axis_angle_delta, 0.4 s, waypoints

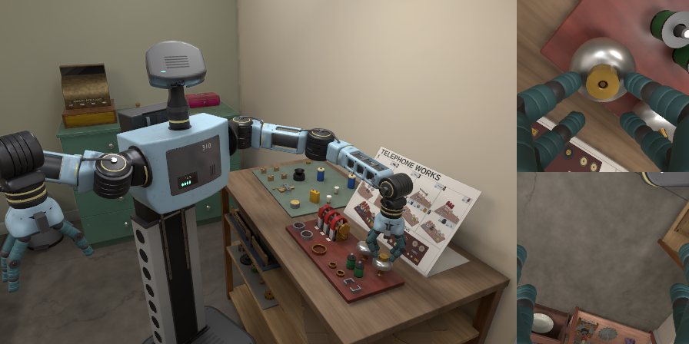R 250 -460 311, -1 1 -100, 0 100 1, 112, tips 19 -66 131, 19 66 131, -19 66 131, -19 -66 131. L 607 297 85, 0 1 -100, -95 -31 0, 31, tips 18 23 131, 19 -24 131, -19 -23 131, -19 22 131. Base. Camera 905 -580 735, -62 67 -41, 74 67 -1

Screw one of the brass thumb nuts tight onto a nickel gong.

right position: 0.0 0.0 0.0; rotation: -0.50 -0.86 -0.04 0.1; thumb: 0.0 0.0 0.0; index: 0.0 0.0 0.0; middle: 0.0 0.0 0.0; ring: 0.0 0.0 0.0
left position: -1.3 -1.2 0.0; rotation: -0.01 -0.01 1.00 55.9; gripper: 3.1; thumb: 0.0 0.0 0.0; index: 0.0 0.0 0.0; middle: 0.0 0.0 0.0; ring: 0.0 0.1 0.0
